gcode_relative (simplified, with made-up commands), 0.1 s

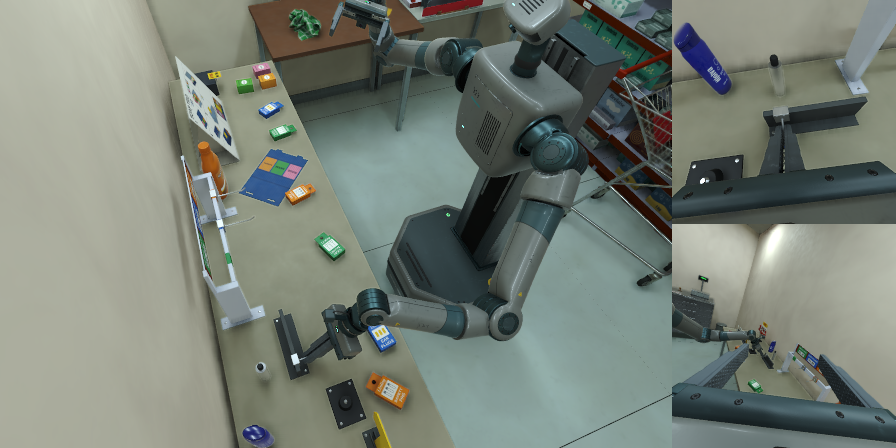R 412 -310 475, 56 83 -7, 82 -53 22, 128. L 805 387 36, 66 0 -75, 0 -100 0, 3. Base. Camera 839 711 1093, -19 -55 -81, -94 34 0

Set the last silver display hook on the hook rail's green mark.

T2 G91 G1 X-0.1 Y0.1 Z10.7 A0.0 B0.0 C0.0 S0.3
